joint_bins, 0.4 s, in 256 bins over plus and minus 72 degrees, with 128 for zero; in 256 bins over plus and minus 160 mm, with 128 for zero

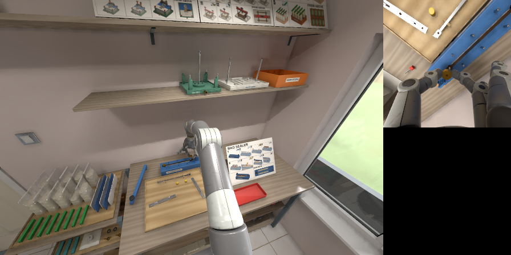R joints 9 56 3 63 -23 72 -65, 761 -86 135, 0 0 -100, 77 64 0, 17, tips 0 -22 175, 30 108 171, 0 19 177, -30 95 176. Torso joints 794. Base. Camera 27 131 885, 81 -25 -53, -29 -96 0

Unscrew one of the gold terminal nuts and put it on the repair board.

138 106 139 170 127 104 98 4 128 128 128 128 128 128 128 128 128 128 128 128 128 128 128 128
